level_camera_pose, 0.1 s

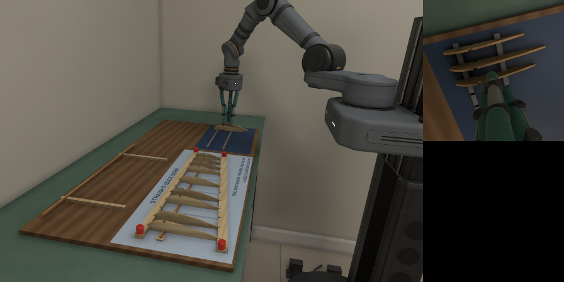R 87 361 1282, 0 100 0, 95 0 32, 19. Base. Camera 1224, 1 34 94, 100 -4 0
R522590571500600500595500532019 B500500500

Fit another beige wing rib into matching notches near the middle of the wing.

R522592570500600500595500532019
